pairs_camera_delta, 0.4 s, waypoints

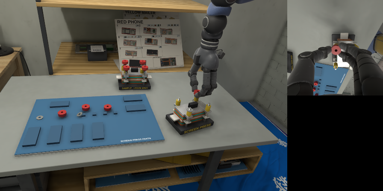R 218 -22 831, -7 85 53, 39 51 -77, 19, tips 0 -21 176, 15 20 178, -15 21 178. Base. Camera 522, 7 -85 -52

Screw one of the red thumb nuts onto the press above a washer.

position x=+2 y=+0 z=+0 rotation rx=-3.2 ry=+38.3 rz=+23.8 grip=-15 thumb thumb_x=+0 thumb_y=+13 thumb_z=-5 index index_x=+0 index_y=-9 index_z=-3 middle middle_x=+0 middle_y=-10 middle_z=-3 | base forward=+0 left=+0 turn_left=+0.0
